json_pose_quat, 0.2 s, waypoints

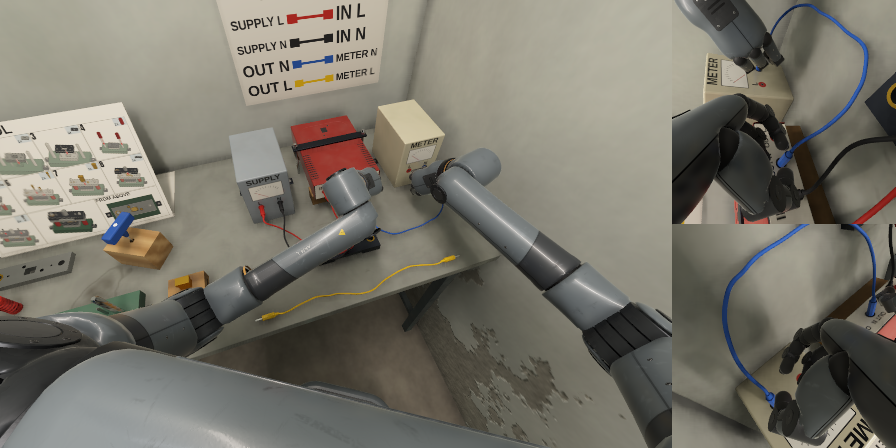R 716 -124 79, 86 -12 -49, -20 80 -56, 9, tips 17 29 107, 26 64 109, 6 43 75, -13 40 66. L 612 64 82, 44 42 -80, -68 74 1, 9, tips 17 -28 108, 26 -64 109, 6 -44 74, -13 -40 66. Base. Head 12 55. Camera 121 14 634, 56 12 -82, 21 -98 0
{"right": {"position": [0.716, -0.124, 0.079], "rotation": [0.462, -0.237, 0.829, -0.206], "gripper": 0.009, "thumb": [0.017, 0.029, 0.107], "index": [0.026, 0.064, 0.109], "middle": [0.006, 0.043, 0.075], "ring": [-0.013, 0.040, 0.066]}, "left": {"position": [0.612, 0.064, 0.082], "rotation": [0.294, -0.342, 0.884, 0.122], "gripper": 0.009, "thumb": [0.017, -0.028, 0.108], "index": [0.026, -0.064, 0.109], "middle": [0.006, -0.044, 0.074], "ring": [-0.013, -0.040, 0.066]}, "base": [0.000, 0.000, 0.000], "head": [0.207, 0.956]}

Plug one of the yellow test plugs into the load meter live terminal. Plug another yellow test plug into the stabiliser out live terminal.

{"right": {"position": [0.698, -0.131, 0.081], "rotation": [0.438, -0.171, 0.860, -0.198], "gripper": 0.010, "thumb": [0.017, 0.028, 0.107], "index": [0.026, 0.065, 0.109], "ring": [-0.013, 0.041, 0.066]}, "left": {"position": [0.583, 0.075, 0.084], "rotation": [0.296, -0.404, 0.857, 0.126], "gripper": 0.010, "thumb": [0.017, -0.027, 0.108], "index": [0.025, -0.065, 0.109]}, "head": [0.206, 0.955]}
